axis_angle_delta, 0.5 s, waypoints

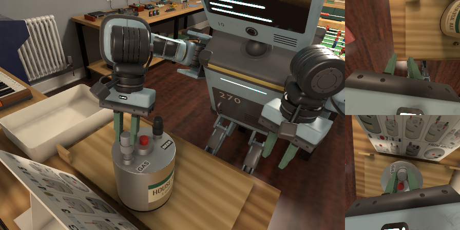R 632 -121 1075, 23 8 -97, 35 -94 0, 25. L 476 184 1076, 0 0 -100, -27 -96 -1, 30. Base. Camera 889 169 1432, -67 -43 -61, -57 82 5

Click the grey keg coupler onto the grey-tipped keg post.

right position: 0.1 0.1 -1.1; rotation: 0.00 0.00 -1.00 34.6; gripper: 0.0
left position: 0.0 0.0 0.0
base: 0.0 0.0 0.0
